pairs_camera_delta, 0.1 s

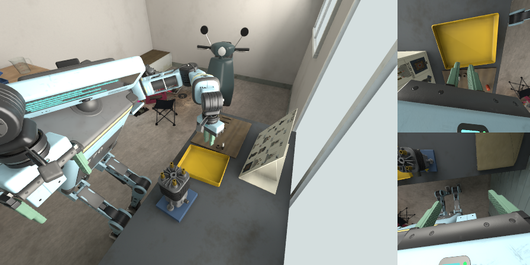R -292 126 392, 0 74 67, -33 64 -70, 110. L 46 38 810, -1 74 67, -72 -47 51, 19. Base. Camera 1484, 0 -74 -67

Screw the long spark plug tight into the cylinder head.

R: position x=+0 y=+0 z=+0 | L: position x=+24 y=-9 z=+29 rotation rx=+0.0 ry=-7.0 rz=-6.4 | base forward=+0 left=+0 turn_left=+0.0
